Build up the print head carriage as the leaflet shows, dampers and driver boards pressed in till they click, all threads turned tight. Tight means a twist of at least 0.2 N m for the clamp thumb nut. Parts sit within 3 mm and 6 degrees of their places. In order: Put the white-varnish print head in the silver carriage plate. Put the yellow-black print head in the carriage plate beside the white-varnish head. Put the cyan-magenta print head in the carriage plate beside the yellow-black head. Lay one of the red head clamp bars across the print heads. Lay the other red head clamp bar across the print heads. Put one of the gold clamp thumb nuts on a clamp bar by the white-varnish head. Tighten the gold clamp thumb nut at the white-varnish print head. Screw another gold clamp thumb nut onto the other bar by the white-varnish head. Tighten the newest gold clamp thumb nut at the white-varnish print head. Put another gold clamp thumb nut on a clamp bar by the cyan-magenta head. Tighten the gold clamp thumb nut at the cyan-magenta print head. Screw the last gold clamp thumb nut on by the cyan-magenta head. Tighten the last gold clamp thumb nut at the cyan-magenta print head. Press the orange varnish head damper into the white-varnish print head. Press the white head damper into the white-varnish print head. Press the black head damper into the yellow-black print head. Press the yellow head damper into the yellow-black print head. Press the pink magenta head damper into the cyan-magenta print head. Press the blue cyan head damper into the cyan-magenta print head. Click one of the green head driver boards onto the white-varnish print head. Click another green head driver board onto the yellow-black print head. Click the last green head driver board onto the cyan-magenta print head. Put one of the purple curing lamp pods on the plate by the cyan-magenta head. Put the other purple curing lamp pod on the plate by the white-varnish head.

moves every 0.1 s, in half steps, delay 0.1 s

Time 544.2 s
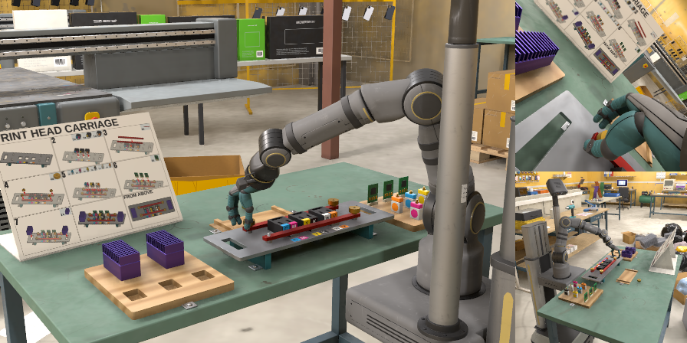C515 R487622599500600501442499582028t513519604i520560605m506560606e576546562

R520504550
R468502513
R435500476
R448502453
R477500450
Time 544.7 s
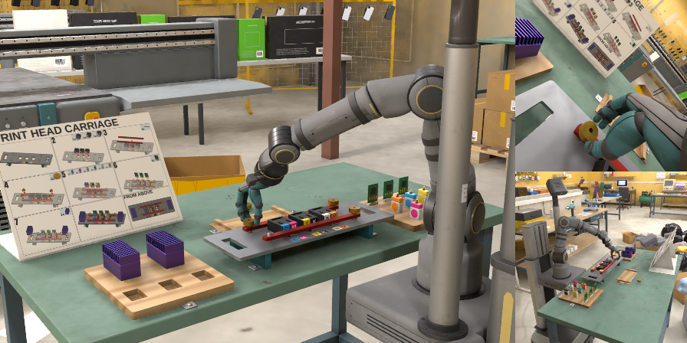C515 R489622605500600500442500582031t510517605i520560605m506560606e576545564

R532498487
R571498529
R559500552e544484541
R518504549
R468502513
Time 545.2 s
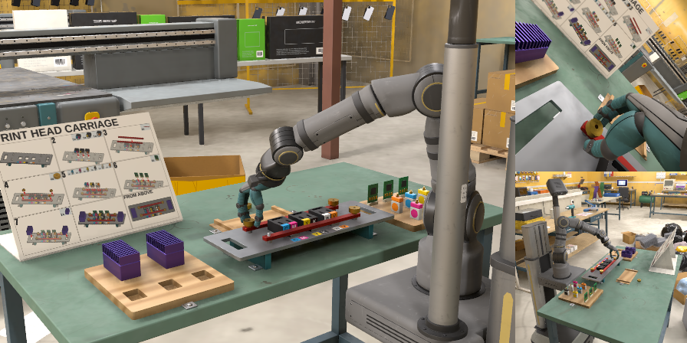C515 R493621603499600500442499582030t513519604i521563606m506561606e581544567

R434500478
R448502453
R479502452t502503500
R534500488
R571496529
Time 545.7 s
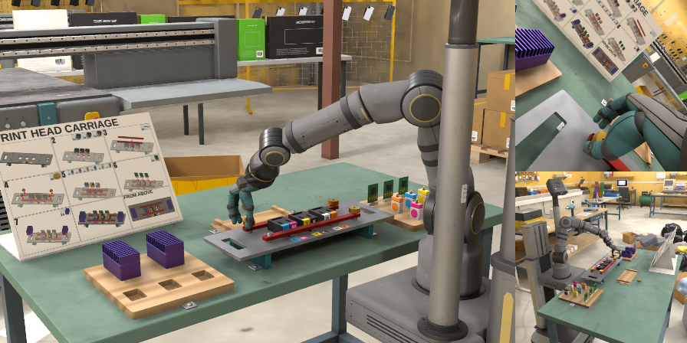C515 R486622600500600500442500582029t512518605i520560605m506560606e574547559

R559500552
R518504549
R466504515
R434500478
R448502453
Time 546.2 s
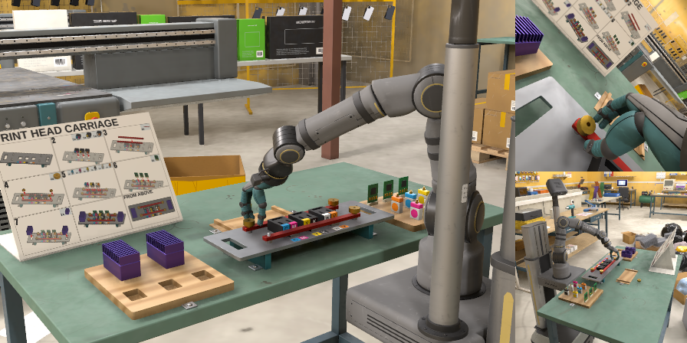C515 R493622606499600500442500582028t513519605i520560606m506560606e579545564

R482502451
R534500488e537486511
R571496529e567474551
R556500552
R518504549
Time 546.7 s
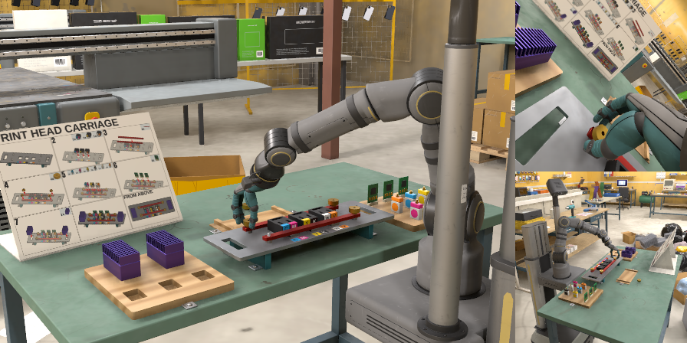C515 R490621601499600501442499582030t512519605i520560605m506564606e578545562

R468504513
R435502476
R448502453
R480502450
R534500488
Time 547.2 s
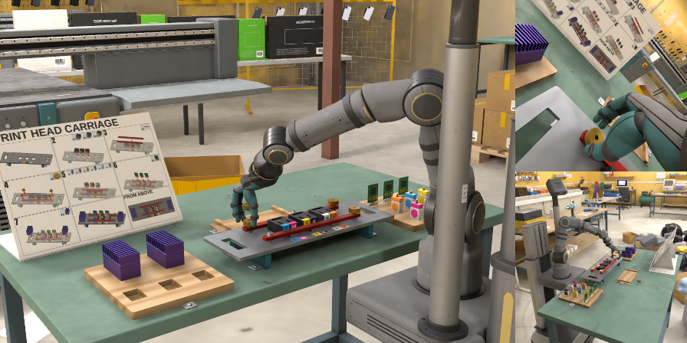C515 R487622603500600500442500582031t511517605i520560605m506560606e574547559

R571496529
R556500552
R518504549
R466504515
R437500477
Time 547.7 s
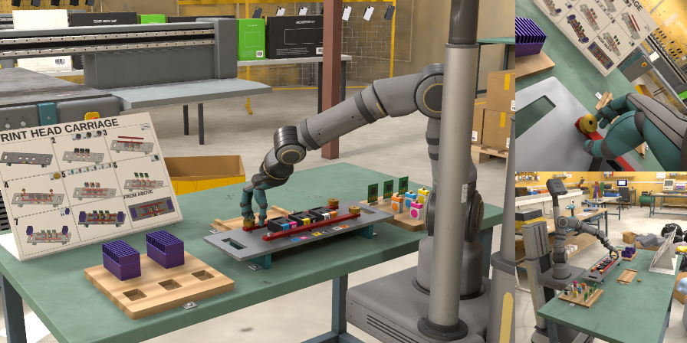C515 R493622605499600500442499582029t512519605i520560606m506560606e580544564

R448502453
R476502449
R509502482
R528500513
R527500528
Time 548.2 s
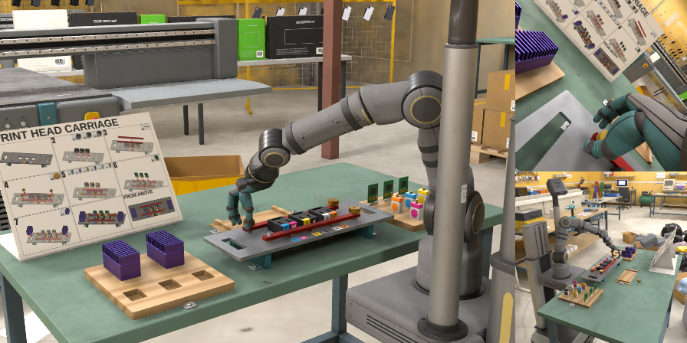C515 R486622599500600500442500582028t512519605i520560605m506560606e574547559

hold
hold
hold
hold
Rt500503500i500497500m500497500
R502498504498500499500t500506500i500494500m500494500
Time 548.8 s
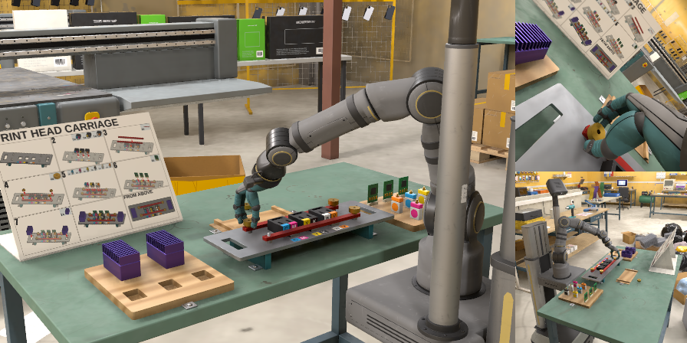C515 R489622603500600500442500582028t512519605i520560605m506559606e577546561

hold
Rt500505500i500494500m500499500
Rt500502500i500498500m500498499
R500500503500502500500t501510497i499495498m499494497
R500500503500518500500t502518494i498492497m499490496
R500500503500536500500
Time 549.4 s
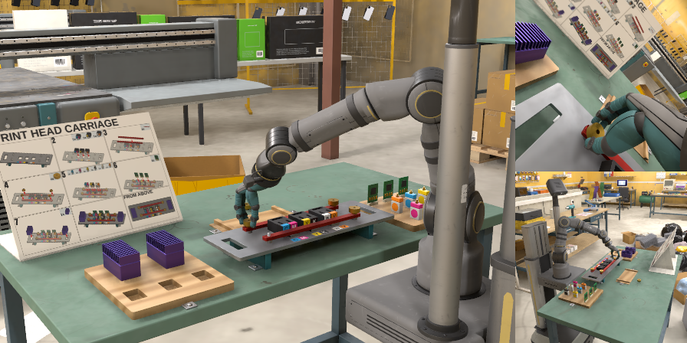C515 R489622603500600500442500582020t513523605i521554606m506556606e576546561

R500498503500552500500
R502498504500560500500e457532445
R502498504500562500500t502519493i499492497m500489496
R502498504500562500500t503521493i499491497m500488496
R503500502500562500500t504523491i498490497m499487495
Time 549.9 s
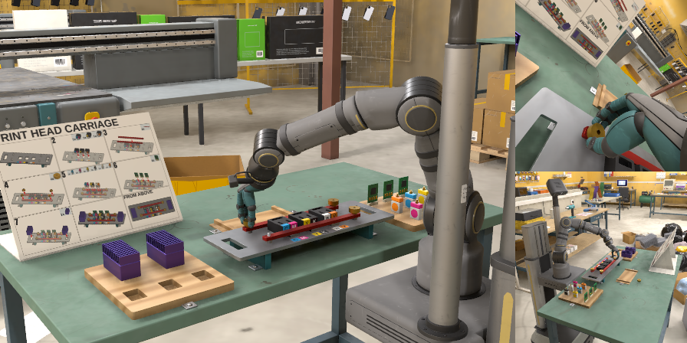C515 R489622603500600500466500594018t512524604i520553605m505556605e570550553

R503498502500562500500
R503498502500564500500t506523491
R505498504500564500500
R505500504500564500500
R505498504500564500500
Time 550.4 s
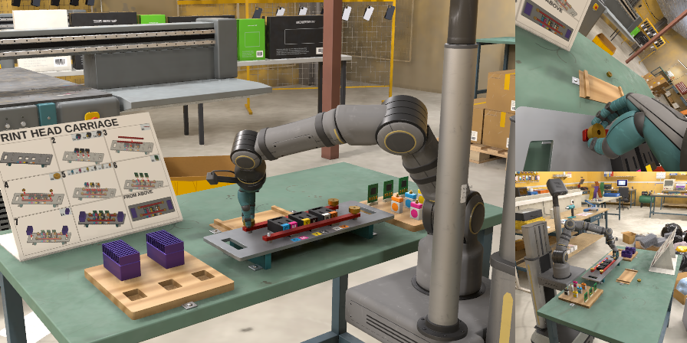C515 R489622603500600500512500599017t509524604i520552605m505556606e560558547

R506498502498564499500t509523492
R506498502498560499500
R507500500498544499500
hold
R506498499t511524491m499485494
